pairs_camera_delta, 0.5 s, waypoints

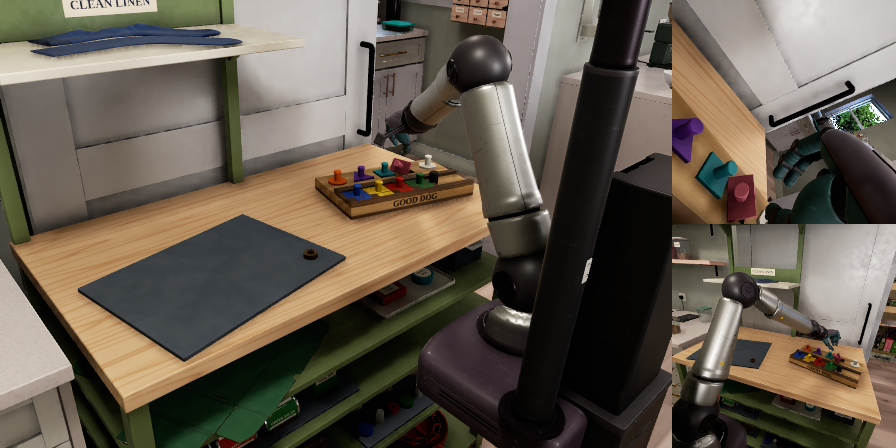R 173 -207 1512, 22 52 82, -45 -69 56, 25, tips 15 28 124, 23 67 125, 6 68 125, -10 40 66, -21 39 59. Base. Camera 625, 2 -89 -45

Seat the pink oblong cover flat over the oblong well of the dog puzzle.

position x=-9 y=+23 z=+31 rotation rx=+3.4 ry=+0.1 rz=-2.1 grip=+4 thumb thumb_x=+0 thumb_y=-3 thumb_z=+1 index index_x=+1 index_y=+1 index_z=+0 middle middle_x=+0 middle_y=+2 middle_z=+0 ring ring_x=+0 ring_y=+0 ring_z=+0 little little_x=+0 little_y=+0 little_z=+0 | base forward=+0 left=+0 turn_left=+0.0
